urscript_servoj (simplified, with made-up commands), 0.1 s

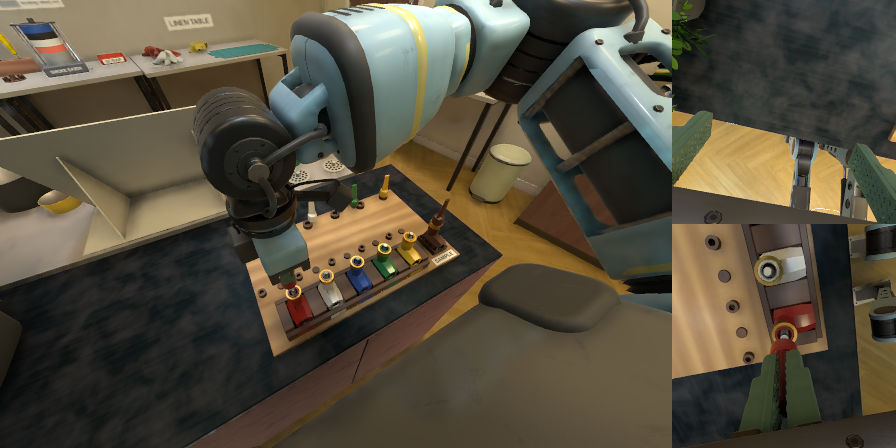R joints 149 23 -103 117 -71 78 -1, 410 -55 165, 0 0 -100, -100 -1 0, 6. L joints 153 58 -94 116 113 -101 60, 438 271 262, 0 0 -100, 0 -100 0, 110. Torso joints 278. Base. Head -29 48. Camera 222 -38 466, 59 -32 -74, -48 -88 0
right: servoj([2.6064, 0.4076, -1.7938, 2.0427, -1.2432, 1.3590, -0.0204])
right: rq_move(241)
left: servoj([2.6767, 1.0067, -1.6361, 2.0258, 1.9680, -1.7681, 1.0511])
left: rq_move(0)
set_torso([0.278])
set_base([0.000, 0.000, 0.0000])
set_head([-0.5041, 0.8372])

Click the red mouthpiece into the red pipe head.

right: servoj([2.5984, 0.4245, -1.7950, 2.0572, -1.2555, 1.3404, -0.0115])
right: rq_move(255)
